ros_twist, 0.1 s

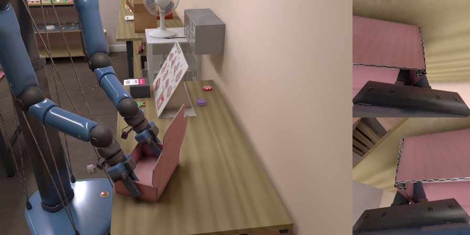R 569 -238 796, 55 -1 -84, -12 99 -9, 15. L 539 -6 797, 52 14 -85, -10 99 10, 14. Base. Camera 1057 -952 1569, -37 79 -50, 91 42 -1

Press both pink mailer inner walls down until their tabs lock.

right_twist: {linear: {x: 0.000, y: 0.000, z: 0.000}, angular: {x: 0.00, y: 0.00, z: 0.00}}
right_gripper: {position: 0.000}
left_twist: {linear: {x: 0.000, y: 0.000, z: 0.000}, angular: {x: 0.00, y: 0.00, z: 0.00}}
left_gripper: {position: 0.000}
cmd_vel: {linear: {x: 0.000, y: 0.000}, angular: {z: 0.00}}
